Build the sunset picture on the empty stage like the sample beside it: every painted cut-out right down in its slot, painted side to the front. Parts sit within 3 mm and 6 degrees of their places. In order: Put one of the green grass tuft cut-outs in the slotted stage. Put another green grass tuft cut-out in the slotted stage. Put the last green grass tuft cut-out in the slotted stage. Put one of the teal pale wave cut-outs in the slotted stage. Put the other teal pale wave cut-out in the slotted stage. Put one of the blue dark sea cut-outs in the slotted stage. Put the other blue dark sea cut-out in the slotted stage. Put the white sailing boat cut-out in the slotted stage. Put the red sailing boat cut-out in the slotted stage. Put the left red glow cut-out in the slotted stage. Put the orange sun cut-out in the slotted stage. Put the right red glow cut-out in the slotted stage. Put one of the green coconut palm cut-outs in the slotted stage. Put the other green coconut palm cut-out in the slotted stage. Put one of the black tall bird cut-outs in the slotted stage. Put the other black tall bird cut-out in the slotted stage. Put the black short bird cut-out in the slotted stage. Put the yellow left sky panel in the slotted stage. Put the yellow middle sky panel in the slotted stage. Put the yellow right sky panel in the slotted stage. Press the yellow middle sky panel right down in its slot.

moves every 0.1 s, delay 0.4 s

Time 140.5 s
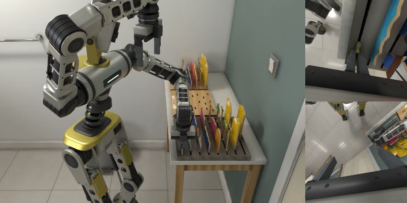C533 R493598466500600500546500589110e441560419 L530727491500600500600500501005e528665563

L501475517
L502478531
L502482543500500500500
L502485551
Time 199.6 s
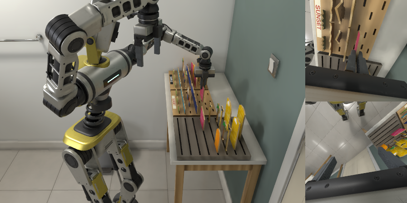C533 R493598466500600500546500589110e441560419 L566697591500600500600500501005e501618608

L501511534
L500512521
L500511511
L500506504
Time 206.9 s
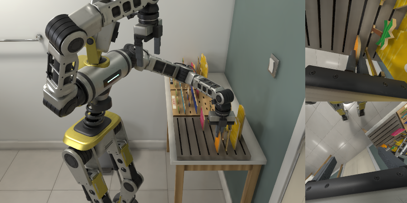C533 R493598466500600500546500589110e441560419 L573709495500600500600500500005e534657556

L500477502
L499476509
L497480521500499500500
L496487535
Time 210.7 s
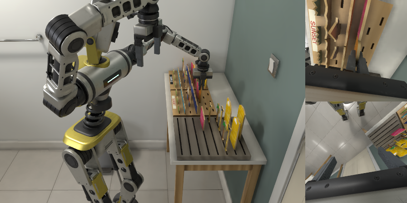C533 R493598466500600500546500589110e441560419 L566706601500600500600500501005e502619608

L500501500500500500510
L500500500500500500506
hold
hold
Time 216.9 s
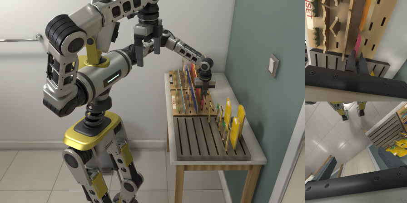C533 R493598466500600500546500589110e441560419 L566709579500600500600500501005e506626606

L500500500500499500500
L500501501
L500503501
L500505500
L500506500
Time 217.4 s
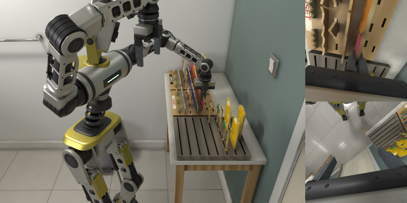C533 R493598466500600500546500589110e441560419 L566711579500600500600500501005e506626606

L500506500
L500506500
L500506500
L500505500
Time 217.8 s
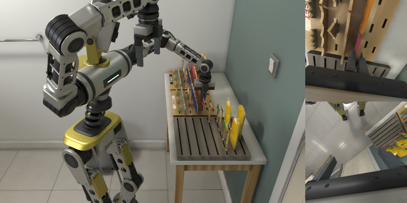C533 R493598466500600500546500589110e441560419 L566712579500600500600500501005e506627606

L500504500
L500503500
L500501500500500500514
L500500500
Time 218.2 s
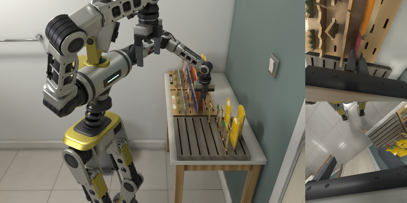C533 R493598466500600500546500589110e441560419 L566715579500600500600500501005e507628605

hold
hold
hold
hold
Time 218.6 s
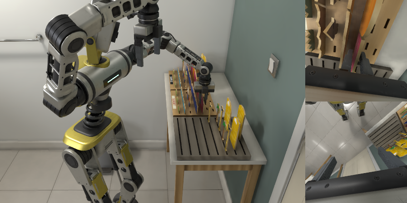C533 R493598466500600500546500589110e441560419 L566716579500600500600500501019e507629605

L500494500
L500486500
L500476500
L500469498
L503469493
L507473486
L514480474500500500500
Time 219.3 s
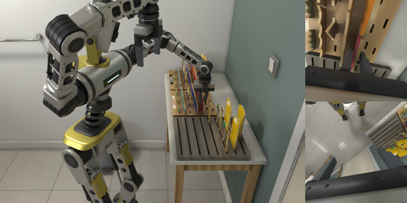C533 R493598466500600500546500589110e441560419 L566713579500600500600500501019e506627605

L520487465
L522490459
L523490458
L521492462e526523472
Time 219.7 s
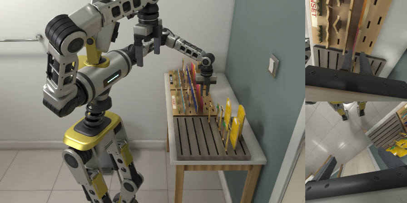C533 R493598466500600500546500589110e441560419 L568700576500600500600500501019e505625606

L517495469
L511502479
L506507488
L503506495
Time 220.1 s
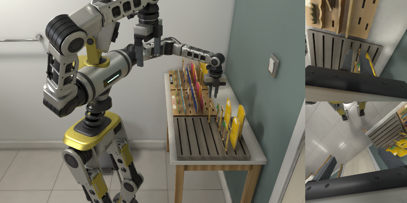C533 R493598466500600500546500589110e441560419 L577695560500600500600500501019e516638598

hold
hold
hold
L500507501
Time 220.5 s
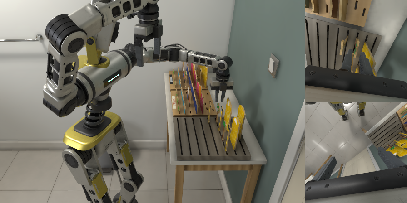C533 R493598466500600500546500589110e441560419 L583695550500600500600500501019e522643590

L500514501
L499522500
L500527500
L500523500
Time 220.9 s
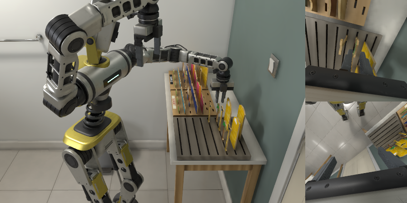C533 R493598466500600500546500589110e441560419 L583696550500600500600500501019e523644589

L500514500
L500507500
L500502500
hold
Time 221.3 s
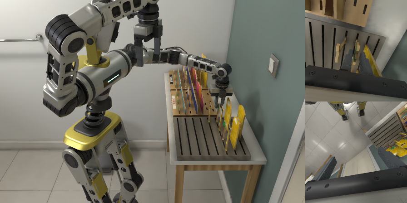C533 R493598466500600500546500589110e441560419 L583706550500600500600500501019e522646589

L500499500500500500481
hold
hold
L500500500
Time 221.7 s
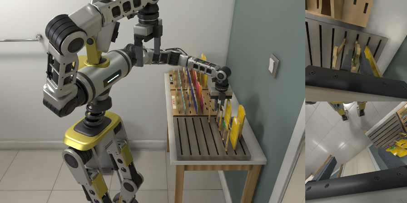C533 R493598466500600500546500589110e441560419 L583708550500600500600500501019e522647588

L500499500
L500494500
L500486500
L500479501
L498474504
L494470515
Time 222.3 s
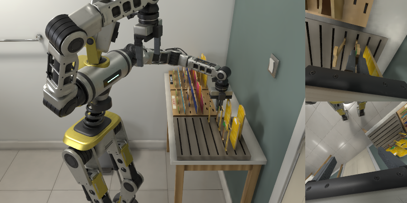C533 R493598466500600500546500589110e441560419 L583708550500600500600500501006e522647588

L489468527
L485468535
L484469539
L484469540
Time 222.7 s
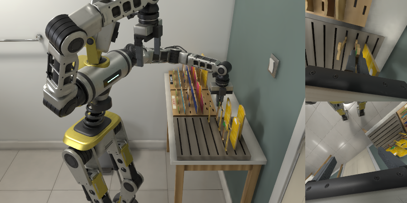C533 R493598466500600500546500589110e441560419 L583700550500600500600500501006e522645590

L483470541
L483470541
L483473542
L482478545e471471512
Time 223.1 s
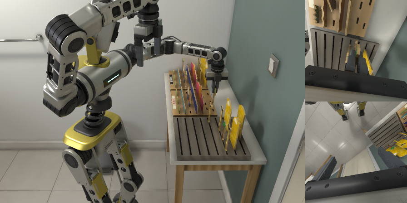C533 R493598466500600500546500589110e441560419 L577686564501600500600499501006e514634600

L482485547
L481498547
L481511547
L482519546
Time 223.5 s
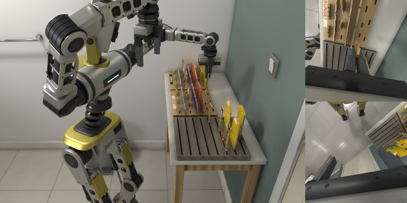C533 R493598466500600500546500589110e441560419 L569673582500600500600500501006e501619608

L482523545
L483526544
L484529541
L486535534
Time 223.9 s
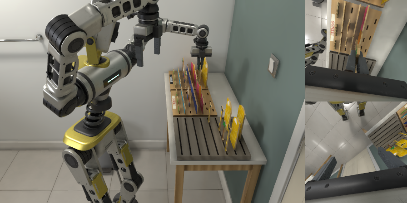C533 R493598466500600500546500589110e441560419 L560672602500600500600500501006e489609611

L490539526
L494538516
L497532508
L499522503
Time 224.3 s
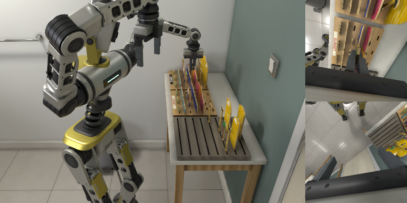C533 R493598466500600500546500589110e441560419 L552683621500600499600500501006e484607612

L499514501
L499507501
hold
hold
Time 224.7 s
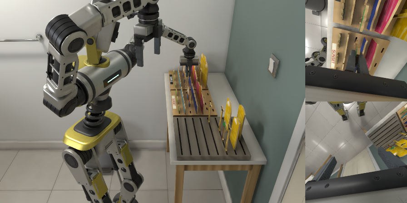C533 R493598466500600500546500589110e441560419 L549699629500600500600500501006e486612612

L500500499
hold
L501501500
L501503500
L500505499
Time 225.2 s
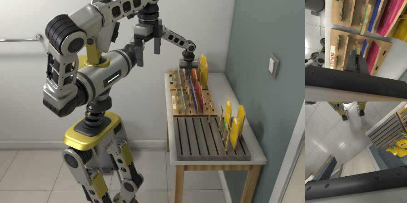C533 R493598466500600500546500589110e441560419 L549703629500600500600500501006e488613612

L500505499
L499506500
L500506501
L500506500
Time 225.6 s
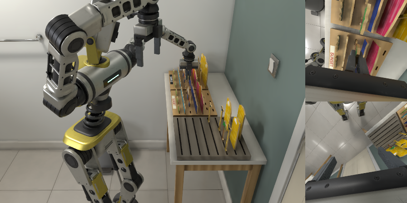C533 R493598466500600500546500589110e441560419 L549704629500600500600500501006e488613612

L500505500
L500506500
L500504500
L500502500500500500510
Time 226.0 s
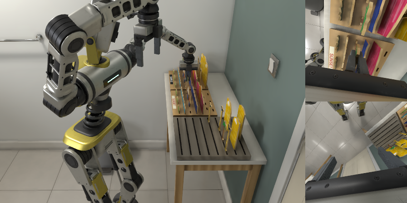C533 R493598466500600500546500589110e441560419 L549706629500600500600500501006e489614612

L500500500500500500506
hold
hold
hold
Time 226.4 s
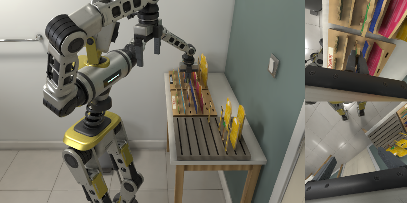C533 R493598466500600500546500589110e441560419 L549708629500600500600500501006e490615612

hold
hold
L500493500500500500507
L500485500
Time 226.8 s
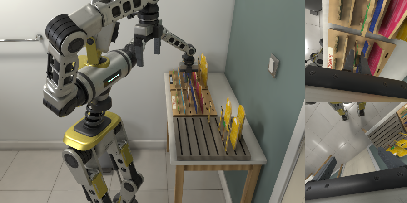C533 R493598466500600500546500589110e441560419 L549708629500600500600500501012e490615612

L500474498
L502467494
L504468486
L507476475
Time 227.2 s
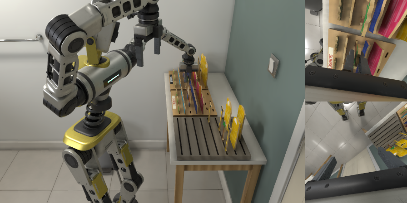C533 R493598466500600500546500589110e441560419 L549707629500600500600500501018e490614612

L510487462
L512495453
L514498448
L514498447
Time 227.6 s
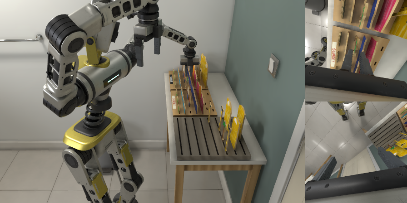C533 R493598466500600500546500589110e441560419 L550695626500600500600500501019e485610612

L514498447
L514498447
L514498447
L514498447
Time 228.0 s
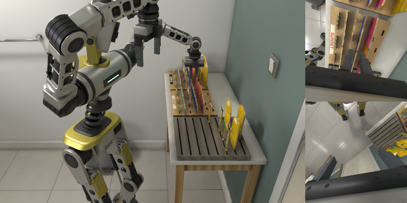C533 R493598466500600500546500589110e441560419 L555691607500600500600500501019e488610611

L514498448
L515498448
L515498447
L514498447
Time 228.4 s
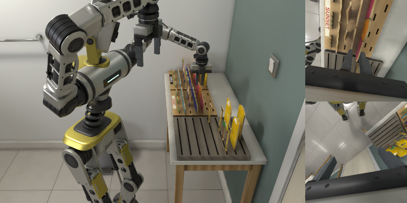C533 R493598466500600500546500589110e441560419 L562690584500600500600500501019e497616610

L514498447
L514498448e531523467
L514499448e530519463
L514499447e528516460
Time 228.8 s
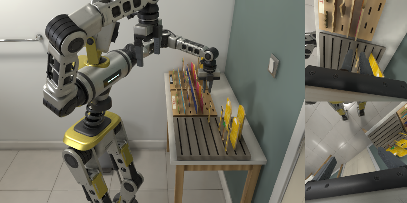C533 R493598466500600500546500589110e441560419 L568689562500600500600500501019e510629603

L514502447
L514504449
L512510456
L509516465
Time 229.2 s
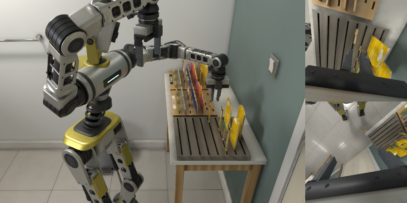C533 R493598466500600500546500589110e441560419 L575688539500600500600500501019e524640589

L506518478
L503515488
L501509496
hold
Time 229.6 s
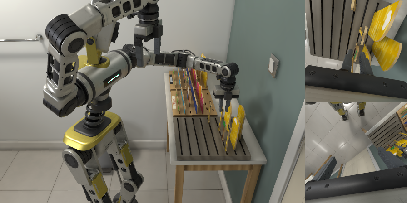C533 R493598466500600500546500589110e441560419 L581690517500600500600500501019e534645571

hold
hold
L500506500500501500500
L500513500
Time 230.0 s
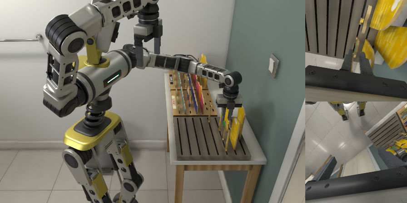C533 R493598466500600500546500589110e441560419 L583696511500600500600500501019e536648564

L500522501
L500526500
L499523500
L500514500
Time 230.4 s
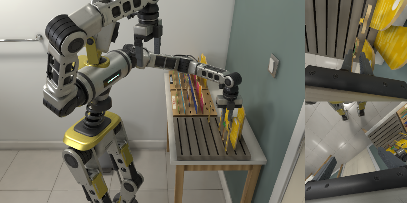C533 R493598466500600500546500589110e441560419 L583698511500600500600500500019e535648565

L500506500
L500502500
hold
L500500501500500500481
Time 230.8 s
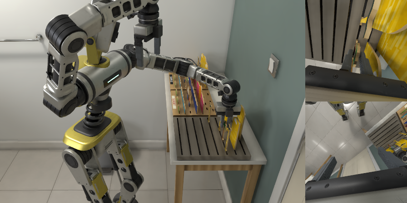C533 R493598466500600500546500589110e441560419 L583708511500600500600500500019e534652564

hold
hold
hold
L500499500
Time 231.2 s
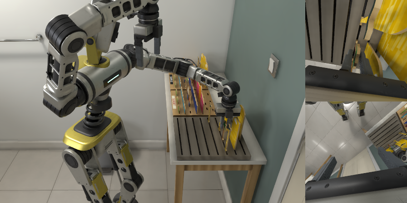C533 R493598466500600500546500589110e441560419 L583708511500600500600500500019e534653564

L500493500
L500485500
L499477500
L496473503
L488477512
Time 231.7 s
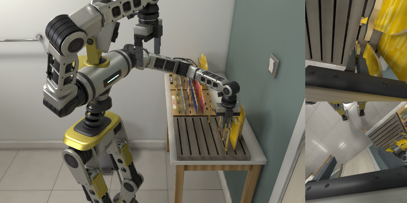C533 R493598466500600500546500589110e441560419 L583708511500600500600500500006e534653564

L479482522
L469487532e484488542
L463491538
L462492541
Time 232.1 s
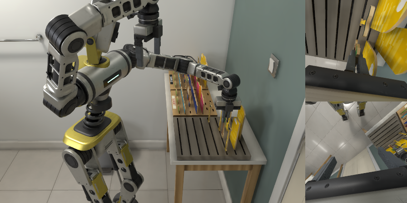C533 R493598466500600500546500589110e441560419 L582698512500600500600500500006e535650566

L464492542
L474491547
L485491552
L489493554
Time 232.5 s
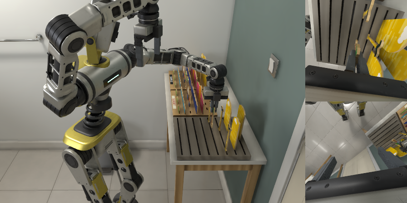C533 R493598466500600500546500589110e441560419 L568693526501600500600499500006e528645582

L488497553
L486510549
L487523543
L489527534
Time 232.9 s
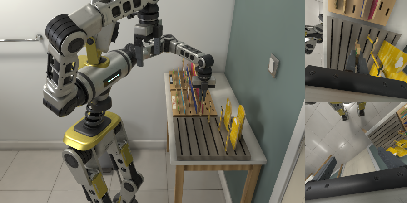C533 R493598466500600500546500589110e441560419 L558689547500600500600500500006e513633600

L492525526
L495520516
L498515507
L500508502
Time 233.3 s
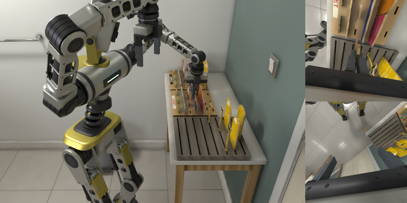C533 R493598466500600500546500589110e441560419 L551695567500600500600500500006e499617609

hold
hold
hold
hold
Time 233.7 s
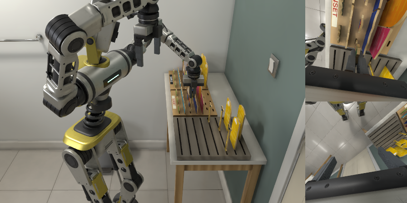C533 R493598466500600500546500589110e441560419 L549703573500600500600500500006e497615609

L499502499
L499504499500499500500
L499505500
L500505501
L500506500
L500506500
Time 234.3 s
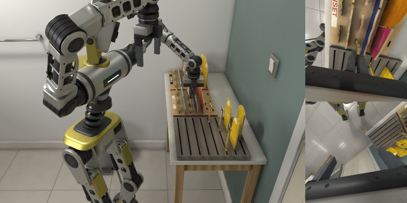C533 R493598466500600500546500589110e441560419 L549704572500600500600500501006e497615609

L500506500
L500505500
L500505500
hold
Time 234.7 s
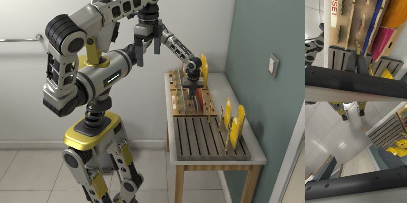C533 R493598466500600500546500589110e441560419 L549706572500600500600500501006e498616609

L501501500500500500510
L501500500500500500506
L500500500
hold
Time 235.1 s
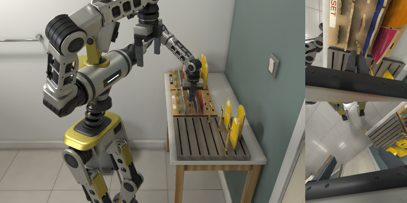C533 R493598466500600500546500589110e441560419 L549708572500600500600500501006e499617609

hold
hold
hold
hold
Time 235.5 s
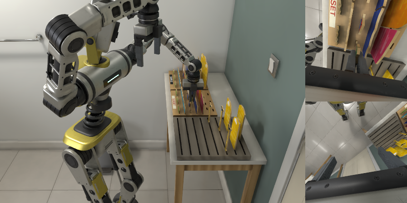C533 R493598466500600500546500589110e441560419 L549708572500600500600500501012e499617609

hold
hold
hold
hold
